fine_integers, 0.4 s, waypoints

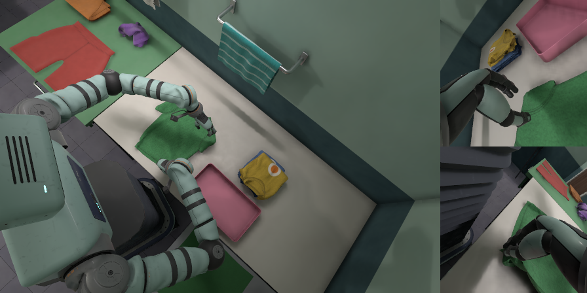R 318 18 28, -4 -12 -99, -27 96 -10, 0, tips 12 34 105, 18 40 105, 3 40 106. L 537 80 92, 0 0 -100, -48 88 0, 40, tips 13 -13 104, 18 -65 105, 3 -65 105. Base. Camera 323 -230 1037, 24 22 -95, 85 -52 10
31781,1773,2840,4152,-30559,1724,0,1174,3395,10502,1806,4037,10495,323,3985,10600,53698,7981,9224,7770,-30410,-56,4014,1282,-1263,10444,1784,-6542,10514,350,-6534,10513,0,0,0

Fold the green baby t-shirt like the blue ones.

31737,1769,2923,4188,-30559,1675,0,1857,7197,8118,1410,1631,9017,542,2497,9729,54925,7064,8734,7866,-30477,5,3970,1233,-1190,10468,1787,-6534,10516,352,-6540,10509,9,-22,-2
